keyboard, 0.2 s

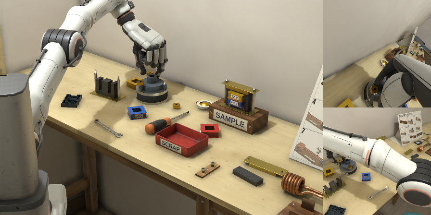R -36 713 1781, 0 100 1, 92 0 -39, 17, tips 21 39 176, 22 95 178, 9 62 105, -14 58 94, -31 56 84. Base. Camera 799, 0 43 90, 100 -1 0

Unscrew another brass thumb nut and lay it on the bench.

> x4 thumb 0 3 1 index 0 -6 0
